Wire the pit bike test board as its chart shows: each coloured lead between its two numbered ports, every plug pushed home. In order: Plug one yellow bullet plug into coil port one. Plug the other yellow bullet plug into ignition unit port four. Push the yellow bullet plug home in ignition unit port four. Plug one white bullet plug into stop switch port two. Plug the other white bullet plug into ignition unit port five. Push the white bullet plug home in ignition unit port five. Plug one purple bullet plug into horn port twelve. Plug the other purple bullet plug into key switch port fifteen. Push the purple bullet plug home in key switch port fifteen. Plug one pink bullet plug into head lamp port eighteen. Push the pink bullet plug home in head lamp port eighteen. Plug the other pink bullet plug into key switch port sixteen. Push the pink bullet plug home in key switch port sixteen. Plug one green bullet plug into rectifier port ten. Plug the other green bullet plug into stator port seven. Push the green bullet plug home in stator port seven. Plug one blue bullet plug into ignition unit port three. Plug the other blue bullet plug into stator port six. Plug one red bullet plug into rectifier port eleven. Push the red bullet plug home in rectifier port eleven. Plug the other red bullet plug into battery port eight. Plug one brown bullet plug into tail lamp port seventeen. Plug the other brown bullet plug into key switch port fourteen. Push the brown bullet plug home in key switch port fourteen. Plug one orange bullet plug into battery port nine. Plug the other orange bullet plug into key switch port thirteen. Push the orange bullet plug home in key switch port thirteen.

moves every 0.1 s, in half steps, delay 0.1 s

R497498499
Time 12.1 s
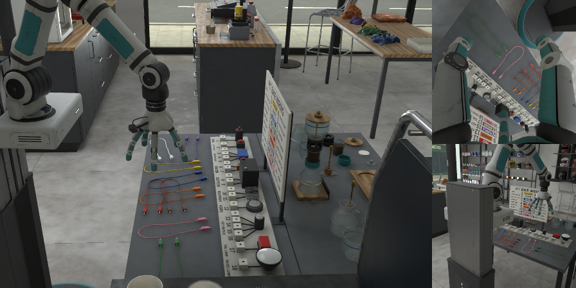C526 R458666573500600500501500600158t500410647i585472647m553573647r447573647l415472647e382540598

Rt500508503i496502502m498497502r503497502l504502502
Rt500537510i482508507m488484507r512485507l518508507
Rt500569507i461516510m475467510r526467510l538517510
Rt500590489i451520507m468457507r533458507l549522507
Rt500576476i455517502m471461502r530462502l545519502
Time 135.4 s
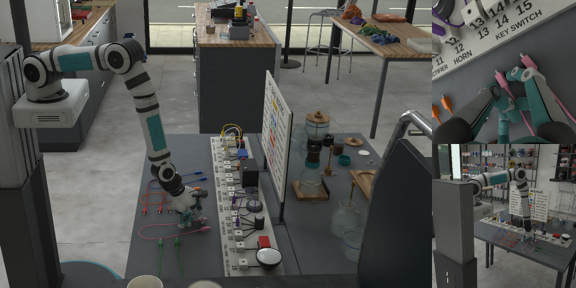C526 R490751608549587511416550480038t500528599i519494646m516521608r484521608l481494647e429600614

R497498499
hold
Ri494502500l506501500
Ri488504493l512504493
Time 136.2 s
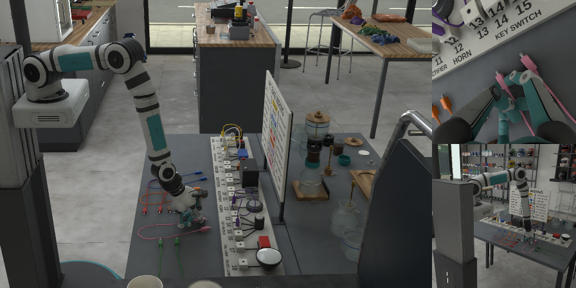C526 R489751608549587511416550480038t500528599i512498643m516521608r484521608l488498643e429600614

hold
Ri489500493l512500493
hold
hold
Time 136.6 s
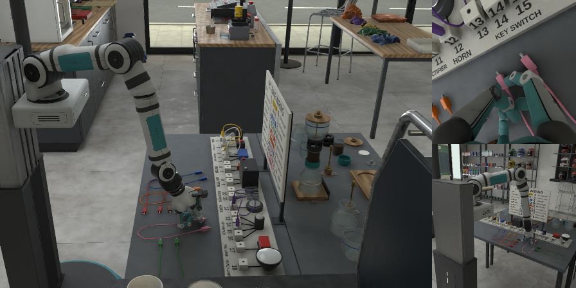C526 R489751608549587511416550480038t500528600i512498642m516521608r484521608l488498643e429600614

R498484501
R498464501502502499500
R498432497508510497500
R498408489514518496500
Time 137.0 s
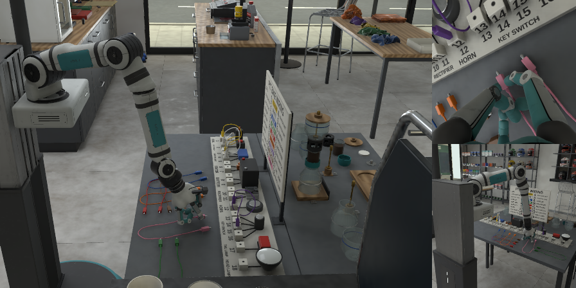C526 R490743608550586511416551484038t500528599i512498642m516521608r484521608l488498643e427593614

R500398481524532496500
R501398476532542498500
R502400470537544497500
R502402467538544499500
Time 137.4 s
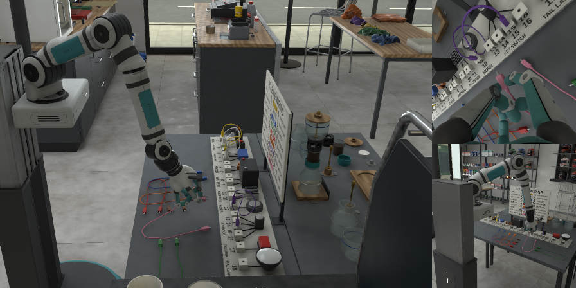C526 R490723604555582514416553514038t500528600i512498642m516521608r484521608l488498643e421580614

R502404467537542502500
R504406466534540501500
R504406466534540501500
R502406467534538504500
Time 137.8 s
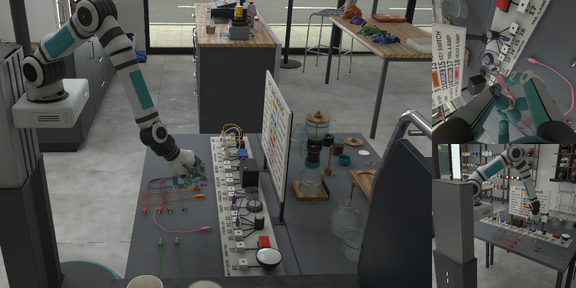C526 R492700595560578518429542557038t500528599i512498642m516521608r484521608l488498643e408565613

R502406467532536505500
R504408466530536506500
R505406468529536507500
R505404468526536507500
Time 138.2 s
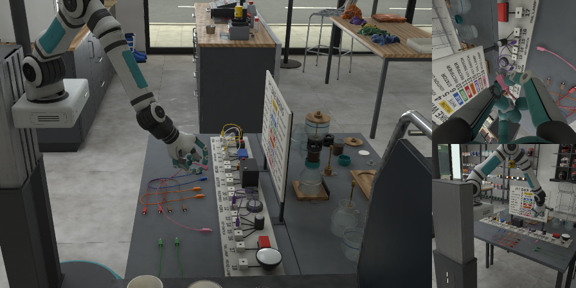C526 R492682589561577519444525579038t500528599i512498642m516521608r484521608l488498643e401558614

R505402468526536507500
R503404469524538508500
R504402473523538509500
R504404481522536507500
